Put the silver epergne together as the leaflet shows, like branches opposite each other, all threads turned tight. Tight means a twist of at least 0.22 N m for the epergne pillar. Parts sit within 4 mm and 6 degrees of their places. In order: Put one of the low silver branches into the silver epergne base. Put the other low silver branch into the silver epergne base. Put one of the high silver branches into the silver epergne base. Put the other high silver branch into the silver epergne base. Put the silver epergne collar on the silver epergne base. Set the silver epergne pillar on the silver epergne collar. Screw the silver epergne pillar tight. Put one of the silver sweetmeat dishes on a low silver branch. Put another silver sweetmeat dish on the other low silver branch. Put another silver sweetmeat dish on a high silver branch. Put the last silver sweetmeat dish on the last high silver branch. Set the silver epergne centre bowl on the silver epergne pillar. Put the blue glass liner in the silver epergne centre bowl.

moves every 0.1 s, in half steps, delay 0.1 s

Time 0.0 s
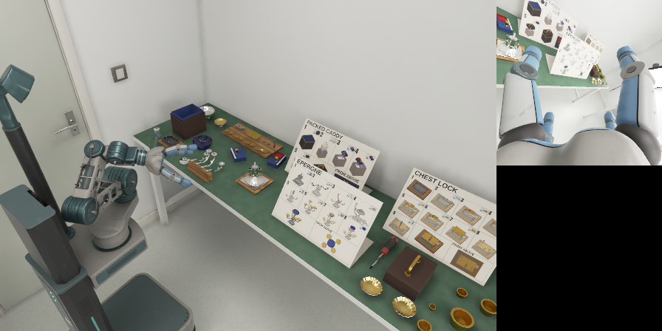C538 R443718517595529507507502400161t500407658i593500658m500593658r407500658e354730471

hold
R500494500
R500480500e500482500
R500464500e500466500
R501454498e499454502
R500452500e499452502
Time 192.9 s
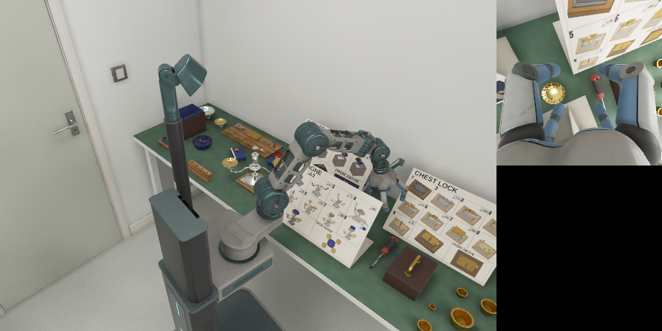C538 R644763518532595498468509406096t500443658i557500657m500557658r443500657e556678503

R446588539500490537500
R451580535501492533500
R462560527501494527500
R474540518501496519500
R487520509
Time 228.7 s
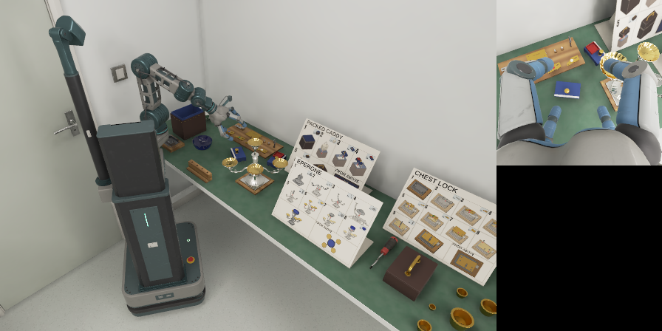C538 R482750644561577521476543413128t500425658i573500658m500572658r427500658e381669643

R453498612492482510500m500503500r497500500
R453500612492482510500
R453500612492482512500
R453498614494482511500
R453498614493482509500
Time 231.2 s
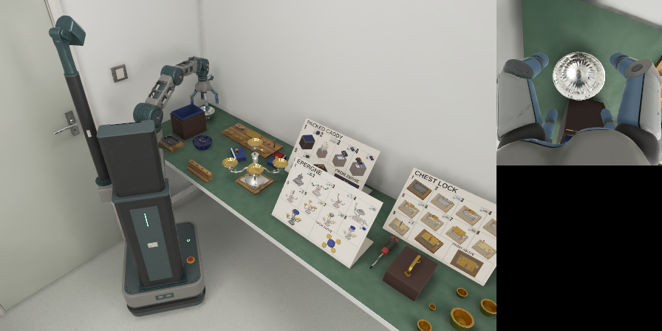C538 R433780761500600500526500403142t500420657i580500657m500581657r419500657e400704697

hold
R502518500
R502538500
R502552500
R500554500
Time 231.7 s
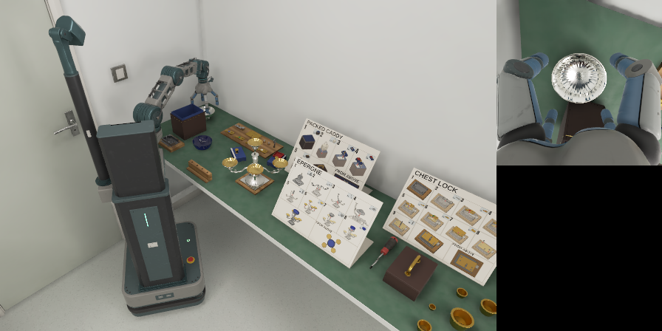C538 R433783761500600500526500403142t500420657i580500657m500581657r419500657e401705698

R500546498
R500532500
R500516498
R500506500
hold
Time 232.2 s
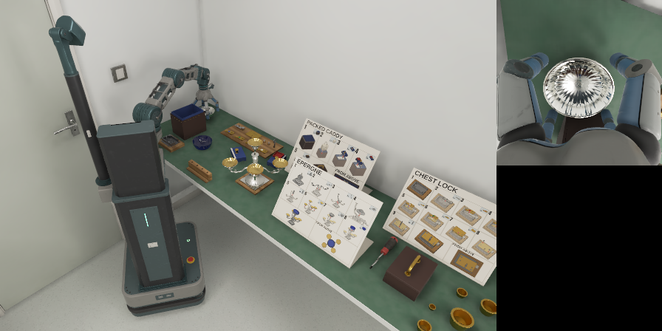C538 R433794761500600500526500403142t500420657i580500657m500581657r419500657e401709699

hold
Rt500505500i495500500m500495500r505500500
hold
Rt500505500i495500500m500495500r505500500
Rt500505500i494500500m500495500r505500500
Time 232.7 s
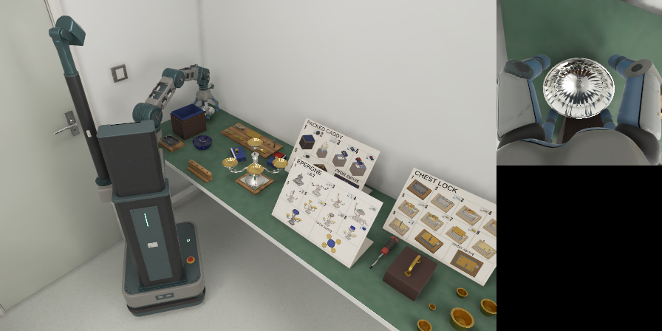C538 R433794761500600500526500403134t500424657i576500657m500577657r423500657e401709699

Rt500505500i494500500m500495500r505500500
Rt500505500i494500500m500495500r505500500
Rt500505500i494500500m500495500r505500500
Rt500505500i494500500m500495500r505500500
Rt500501500i494500500m500495500r505500500
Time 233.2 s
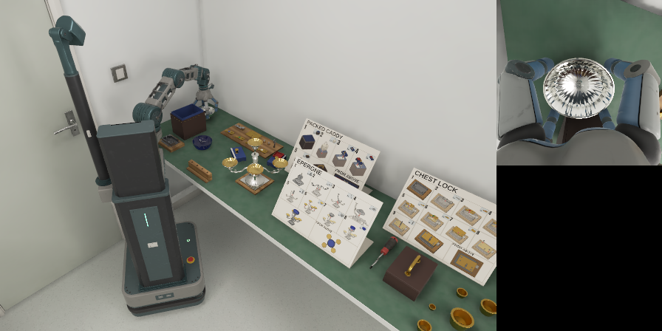C538 R433794761500600500526500403121t500431657i569500657m500570657r430500657e401709699

Ri499500500m500495500r501500500
Rt500506501i492500501m500493501r507500501
Rt500512500i485500500m500486500r515500500
R500496500t500516500i477500500m500480500r523500500
R500480498i478500499m500479499
R500458500
R500432500
R500412500
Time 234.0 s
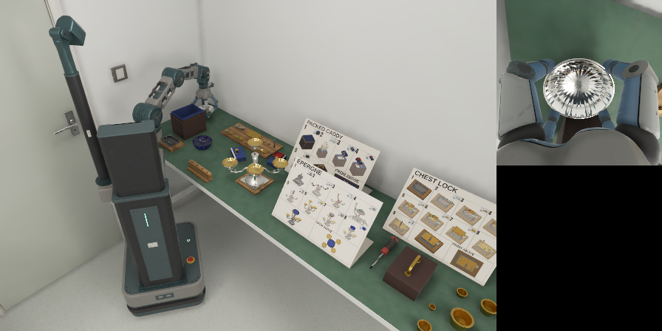C538 R433790761500600500526500403115t500433657i566500658m500567658r432500657e401707698

R500398500
R500394498
R504404489
R512420478
R521434458
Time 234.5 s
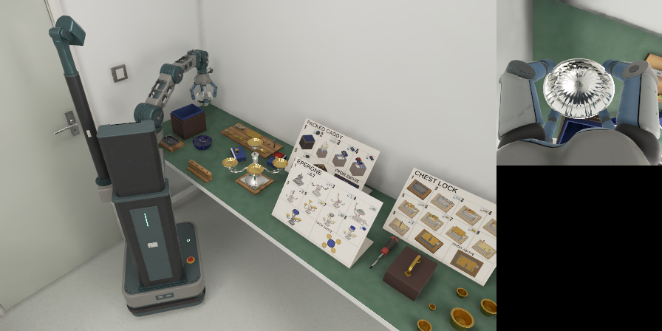C538 R433765760500600501526500403115t500433657i566500658m500567658r432500657e401700695

R530444438
R540454416
R548464402
R550476394
R552484393
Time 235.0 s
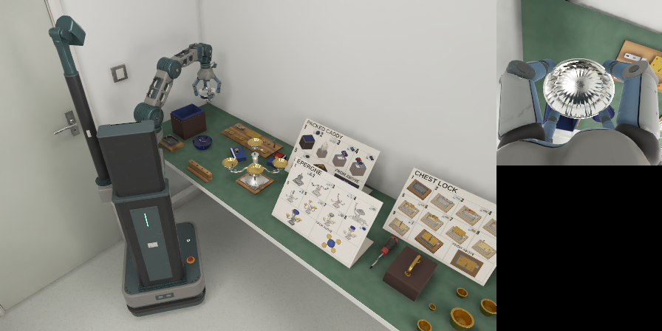C538 R442751742500600501526501403115t500433657i566500658m500567658r432500657e401687682

R552490391
R552490391
R552490391
R554490391
R554490391
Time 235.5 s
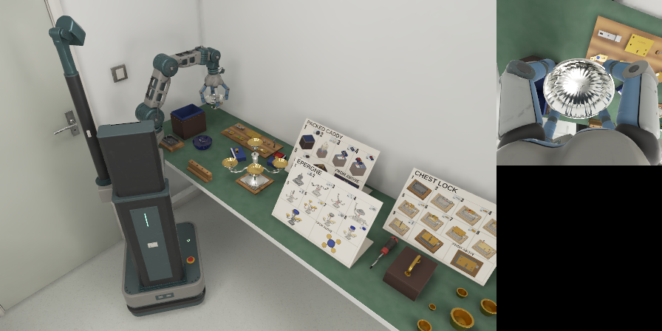C538 R455748713500600501526501403115t500433657i566500658m500567658r432500657e401677665

R554490391
R552490393
R552492393
R552492393
R552490391
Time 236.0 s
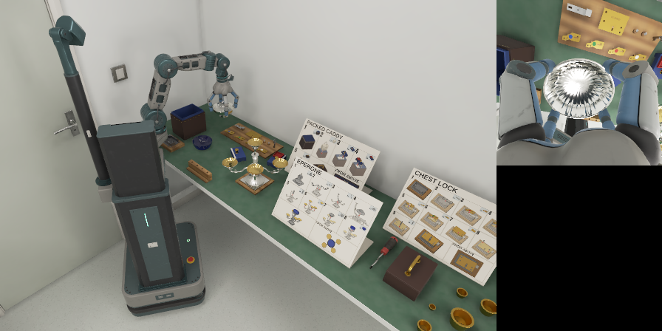C538 R469746684500600501526501403115t500433657i566500658m500567658r432500657e404673653

R552490391
R552490391
R552490393
R552490393
R552490393
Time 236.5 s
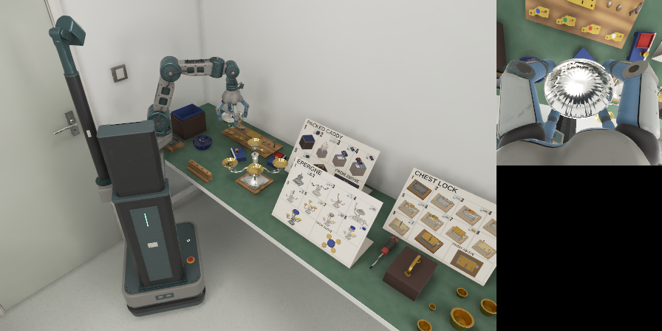C538 R483744655500600501526500403115t500433657i566500658m500567658r432500657e412673643

R552492391
R552492391
R554490393
R552490393
R552492393
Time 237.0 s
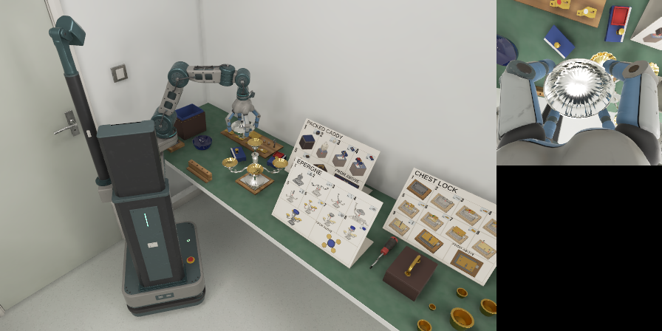C538 R497742626500600500526500403115t500433657i566500658m500567658r432500657e425675631

R548492400
R543492411
R533494431i479499499r521499500
R522496453i479499499r521499500
R512496478i479499499r521499500
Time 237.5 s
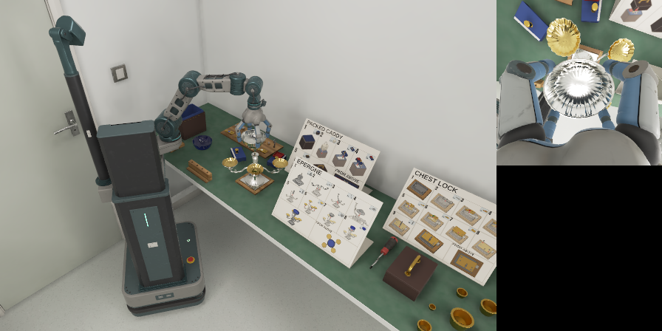C538 R509740601500600500526500403115t500433657i566500658m500567658r432500658e439680617

Ri479499499r521499500
Ri479499499r521499500
Ri479499499r521499500
R498502500i479499498r521499499
R500518500i479499498r521499499
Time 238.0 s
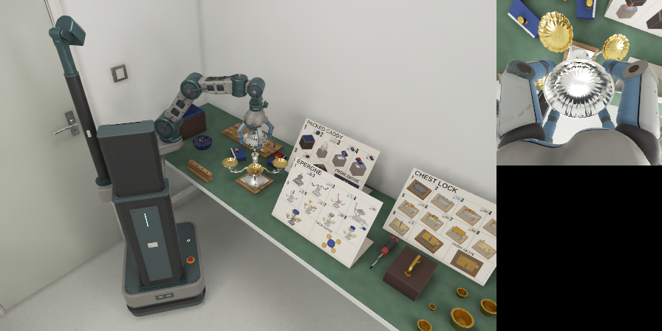C538 R511740598500600500526500403115t500433657i566500658m500567658r432500658e441681615

R500532500498500500500i479499499r521499500
R500534502i480499499r521499499
R498524502i480499499r521498499
R498512500i479498499r521498499
Ri479498499r521498499
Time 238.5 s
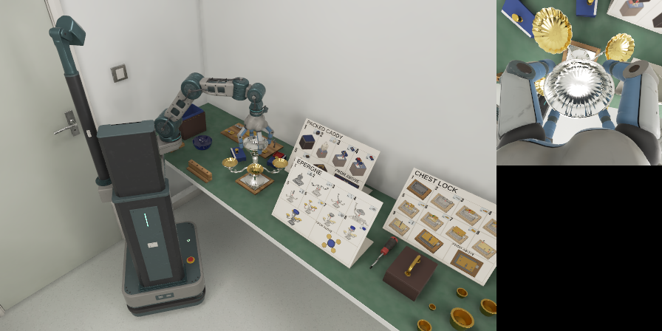C538 R511747598500600499526499403115t500433657i566500657m500567657r432500658e441682617

Ri479498499r521498499
Ri479498499r521498499
Ri479498499r521498499
Ri479498499r521498499
R500500500i479498499r521498499
R500508500i479498499r521498499
R500514500i479498499r521498499
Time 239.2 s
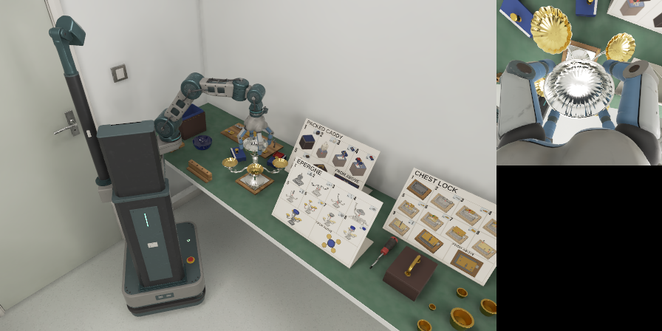C538 R511748598500600499526499403115t500433657i566500657m500567657r432500658e441682617

R500510500i479498499r521498499
Ri479498499r521498499
Ri479498499r521498499
Ri479498499r521498499
R498502500t500510500i485499500m500485500r516499500
Rt500503500i495500500m500495500r505500500
Rt500499500i501500500m500501500r499500500
R500502500t500497500i503500500m500503500r497500500
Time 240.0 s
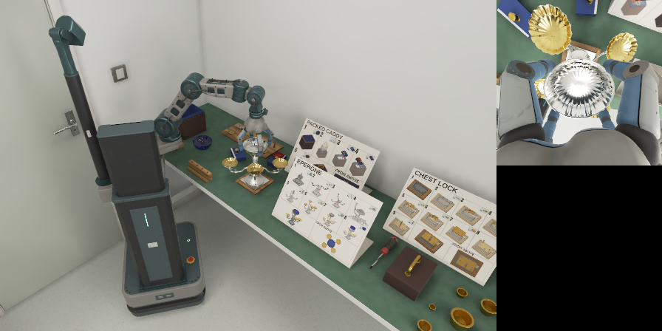C538 R511749598500600499526499403117t500432657i567500657m500568657r431500657e441682617

Rt500495500i505500500m500505500r495500500
Rt500490500i511500500m500510500r489500500
Rt500492500i509500500m500508500r493500500
Ri506500500m500505500
R500496500t500499500m500501500
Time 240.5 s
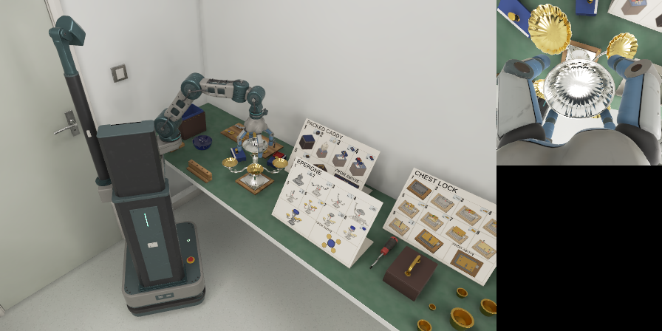C538 R511750598500600499526499403136t500422657i577500657m500577658r422500658e441682617

R500480500
R500460500
R498446502
R495444507500500498500
R489456516501500492500
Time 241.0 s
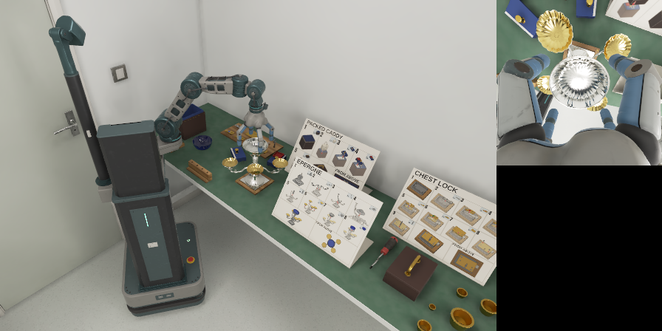C538 R510741598500600499526499403137t500422657i578500657m500578658r422500658e441681617

R477472530502500486500
R456488552504500479500
R441496569507500470500
R430500585506500464500
R423502593506500464500
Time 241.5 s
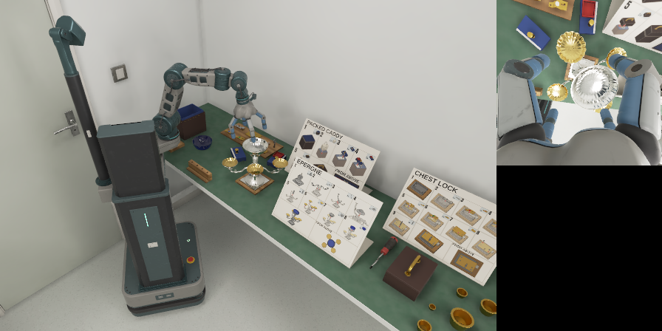C538 R501736611520598502525497403137t500422657i578500657m500578658r422500658e422673624

R421512591505498471500
R420524587504500479500
R419534585502500487500
R421542583
R422552577499500506500
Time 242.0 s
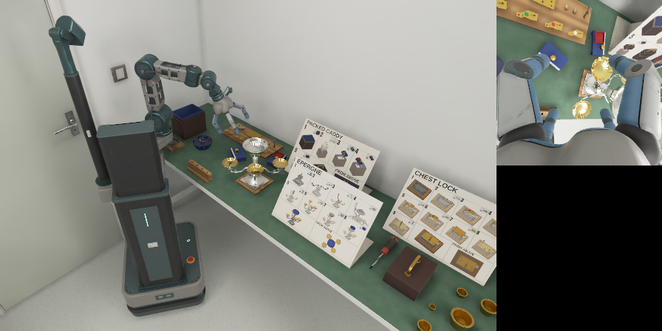C538 R481741635541591505525494403137t500422657i578500657m500578658r422500658e386669640

R423558572500500512500
R425562568499500518500
R426566566496500523500
R428570565496500525500
R428570565496500525500
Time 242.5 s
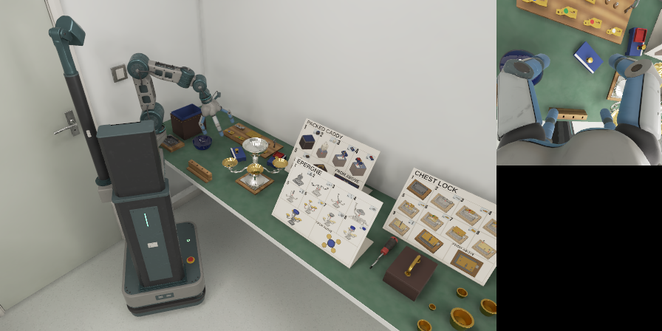C538 R460758654527596504525496403137t500422657i578500657m500578658r422500658e376669643

R428568563496500525500
R428568563496500523500
R431564561498498521500
R439558555500498520500
R455544542499500516500
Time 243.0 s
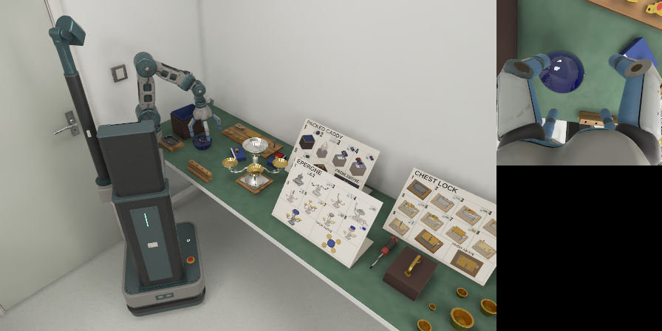C538 R441776671507600500526499403137t500422657i578500657m500578658r422500658e381669648

R470530528500500510500
R484514513
R492504503500500502500
hold
hold
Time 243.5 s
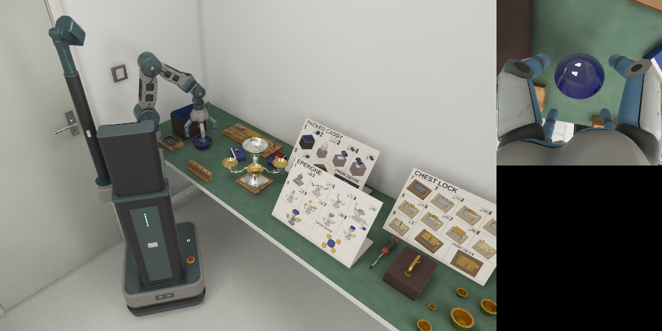C538 R435782676500600500526500403137t500422657i578500657m500578658r422500658e385670652

R502516500m500501500
R502534500
R502548500
R502552500
R500544500
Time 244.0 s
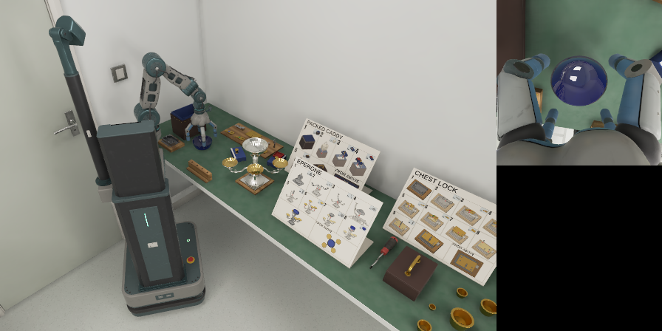C538 R436790676500600499525500403137t500422657i578500657m500578658r422500658e390672654

R500530500
R500514500
R500504500
hold
hold
Rt500505500i495500500m500495500r505500500
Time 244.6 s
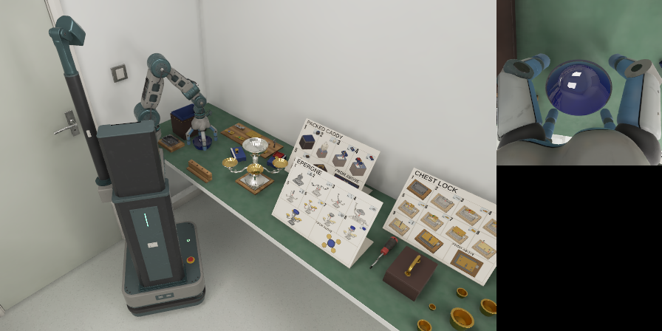C538 R436795676500600500526500403137t500422657i578500657m500578658r422500658e395674656

hold
Rt500505500i495500500m500495500r505500500
Rt500505500i495500500m500495500r505500500
Rt500505500i495500500m500495500r505500500
Rt500505500i495500500m500495500r505500500
Rt500505500i495500500m500495500r505500500
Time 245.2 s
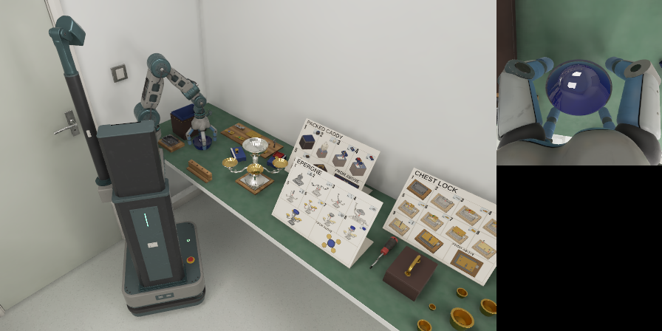C538 R436795676500600500526500403122t500430657i571500657m500571657r429500657e395674656

Rt500505500i495500500m500495500r505500500
Rt500501500i495500500m500495500r505500500
Ri495500500m500495500r501500500
Rt500504500r505500500
Rt500510500i488500500m500488500r512500500
Rt500515499i480500499m500481499r521500499
Ri479500499m500479499r521500499
R500496500
R500480500
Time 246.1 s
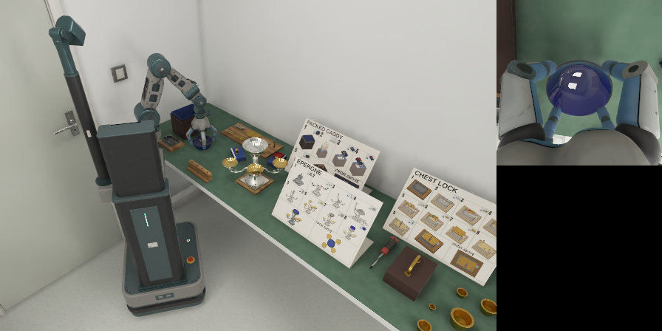C538 R436795676500600500526500403110t500436657i564500657m500565657r435500657e395674656

R502460498
R508446490
R519438480
R536436463
R552438448
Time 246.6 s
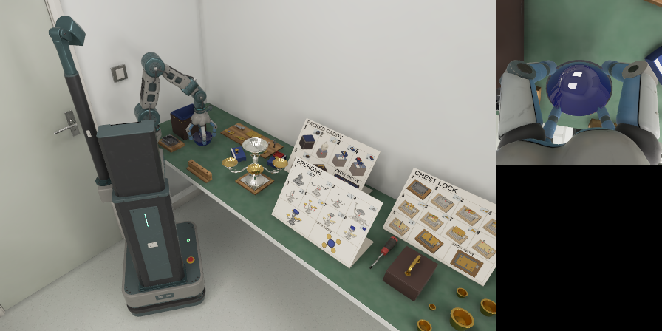C538 R437785674500600500526500403110t500436657i564500657m500565657r435500657e389671652

R562436436
R569430431
R571428429
R571428429
R571428429
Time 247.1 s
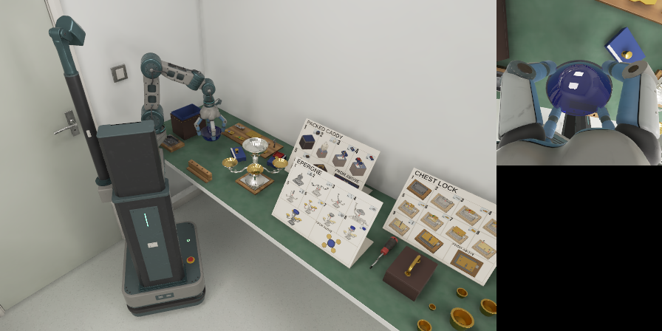C538 R454766658500600500526500403110t500436657i564500657m500565657r435500657e390669645

R569428429
R569428429
R570430427
R572432426
R574436426
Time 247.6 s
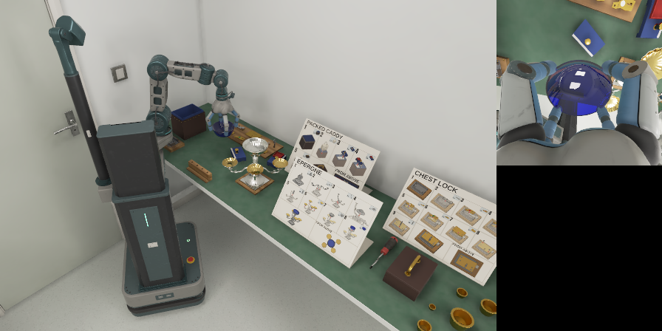C538 R472747638500600500526500403110t500436657i564500657m500565657r435500657e401670639

R576442424
R577448419
R581460417
R581474417
R578490421e581512427
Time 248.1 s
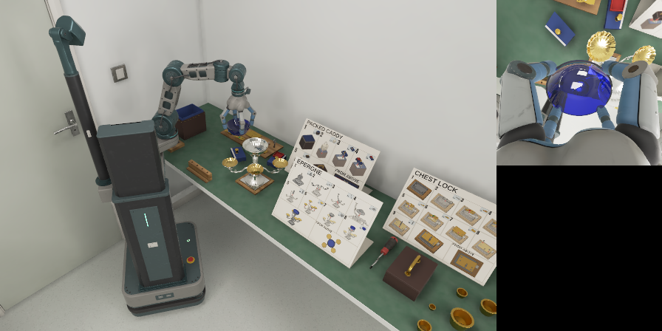C538 R492732617500600500526500403110t500436657i564500657m500565657r435500657e421673628

R571498429e567504409
R556508437e551504418
R541518454e535508447
R524532477e520506476
R511540492e506502497
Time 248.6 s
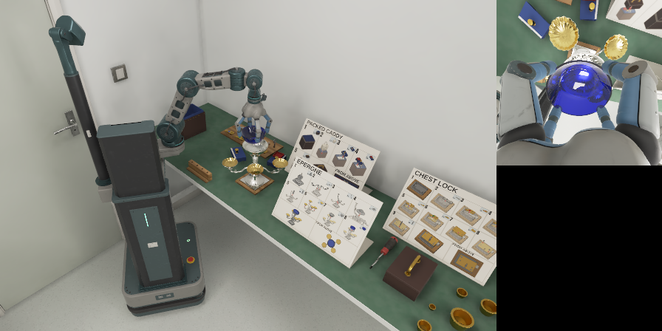C538 R509732599499600500525500403110t500436657i564500657m500565657r435500657e438676610

R502544498e499500504
R500542500e499498504
R500536500e498500502
R500526500e498500500
R498514500
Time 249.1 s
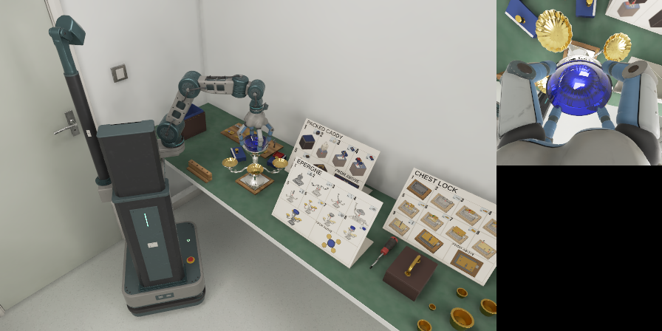C538 R511743598500600500525500403110t500436657i564500657m500565657r435500657e439676609

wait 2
R500500500t500512500i482500499m499482499r518500499
Rt500505500i492500500m500492500r508500500
Rt500499500i501500500m500501500r499500500
Rt500497500i503500500m500503500r497500500
Rt500496500i504500500m500504500r496500500
Rt500488500i512500500m500512500r488500500
Ri510500500m500510500r490500500
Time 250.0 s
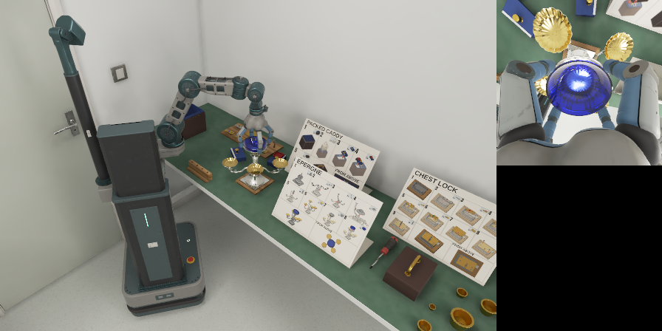C538 R510745598500600500526500403116t500433657i567500657m500568657r432500657e439676609

Rt500493500m500506500r494500500
Rt500499500
R500488500
R500470500
R498454500
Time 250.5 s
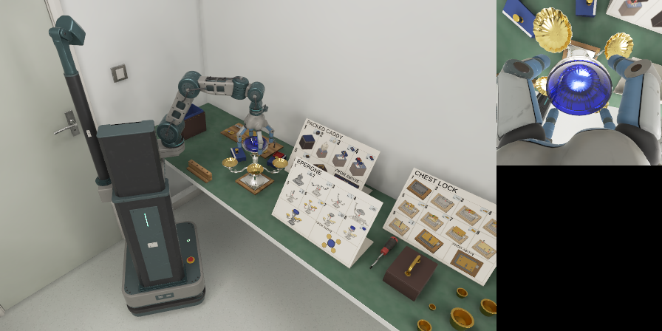C538 R511744598500600500525500403135t500423657i576500658m500577658r423500658e439676609

R494444501
R486448500499500496500
R474460503499500494500
R452472502500500490500
R433480502499500484500
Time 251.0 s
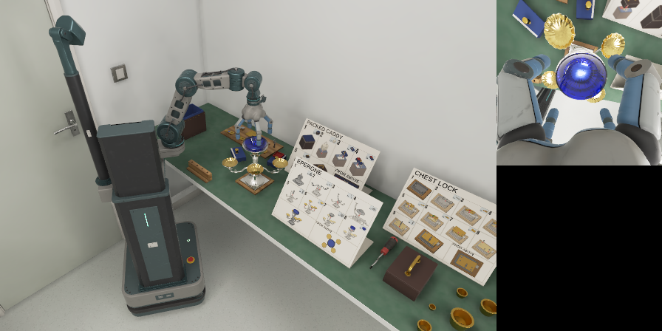C538 R508732598503600499526499403134t500423657i577500658m500577658r423500658e435674610

R417484502500500480500
R410484506500500480500
R411484503499500480500
R413484501499500480500
R427488503499500484500
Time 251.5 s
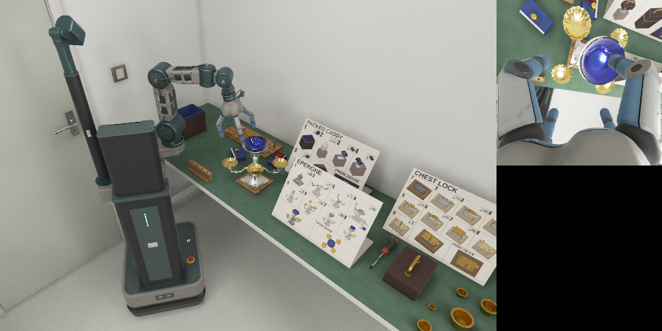C538 R487727599521598499525493403134t500423657i577500658m500577658r423500658e404669617

R447492501500500490500
R472496501501500496500
hold
hold
hold
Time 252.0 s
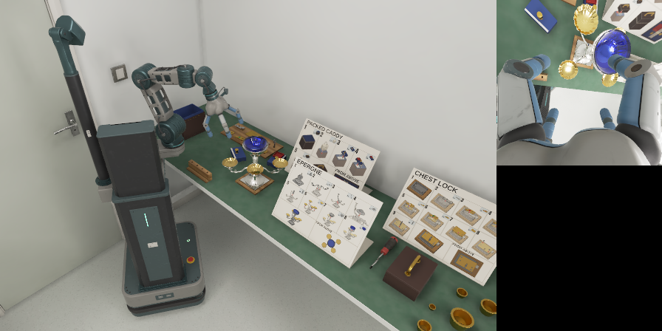C538 R475725599531595498524490403134t500423657i577500658m500577658r423500658e388672622

hold
hold
hold
hold
hold
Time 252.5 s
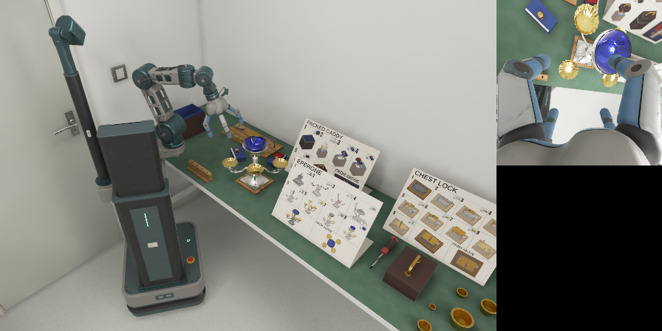C538 R475725599530595499524491403134t500423657i577500658m500577658r423500658e388672622

hold
hold
hold
hold
hold
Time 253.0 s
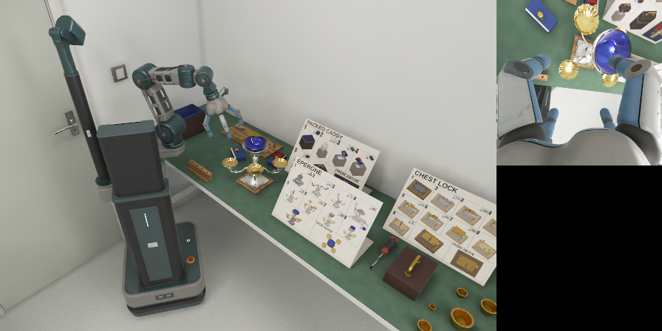C538 R476725599530595499524491403134t500423657i577500658m500577658r423500658e388672622

done
